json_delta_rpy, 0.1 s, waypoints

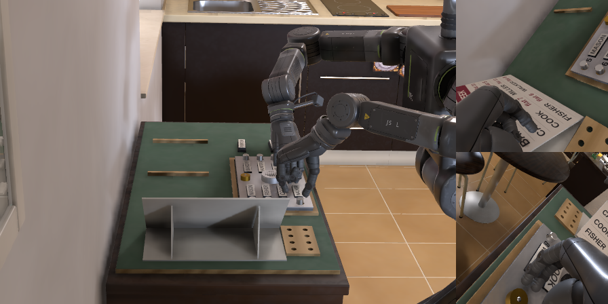R 376 -1 46, 0 0 -100, -18 98 0, 23, tips 11 26 125, 24 64 125, 6 64 125, -10 40 66, -22 39 59. L 404 300 145, 0 0 -100, -91 42 0, 17, tips 15 -24 125, 16 -69 126, 6 -43 74, -10 -40 66, -22 -39 59. Base. Camera 606 1761 804, -4 -93 -37, -100 3 3

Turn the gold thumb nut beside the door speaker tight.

{"right": {"position": {"x": -25.4, "y": -14.3, "z": 0.0}, "rotation": {"roll": 0.0, "pitch": 0.5, "yaw": -0.3}, "grip": 0.22, "thumb": {"thumb_x": 4.7, "thumb_y": 3.6, "thumb_z": 0.0}, "index": {"index_x": -0.2, "index_y": 0.8, "index_z": 0.7}, "middle": {"middle_x": -0.2, "middle_y": 1.2, "middle_z": -0.4}, "ring": {"ring_x": 0.0, "ring_y": 0.1, "ring_z": -0.6}, "little": {"little_x": 0.2, "little_y": 0.0, "little_z": 0.0}}, "left": {"position": {"x": -1.0, "y": 0.1, "z": 0.3}, "thumb": {"thumb_x": 0.1, "thumb_y": -0.4, "thumb_z": 0.1}, "index": {"index_x": -0.1, "index_y": 0.2, "index_z": -0.1}, "middle": {"middle_x": -0.1, "middle_y": -0.1, "middle_z": 0.2}, "ring": {"ring_x": 0.0, "ring_y": 0.1, "ring_z": -0.4}, "little": {"little_x": 0.2, "little_y": 0.0, "little_z": 0.1}}}
